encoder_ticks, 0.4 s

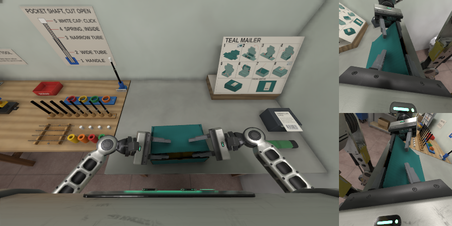R joints -17 35 -10 115 97 -72 -116, 259 -96 876, -4 93 -36, 84 23 49, 49. L joints -16 27 -22 120 80 -60 -104, 254 12 876, 6 -93 -36, -86 14 -49, 49. Torso joints 464. Base. Head 0 55. Camera 111 0 1326, 57 0 -82, 0 -100 0
1857,2442,1929,3351,3152,1233,732,49,1862,2350,1799,3412,2956,1366,865,49,464,0,0,2048,2047,2674

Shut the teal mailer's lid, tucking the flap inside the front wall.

1838,2472,1915,3403,3097,1262,1058,60,1839,2332,1803,3452,2866,1331,1192,60,463,0,0,2048,2046,2673
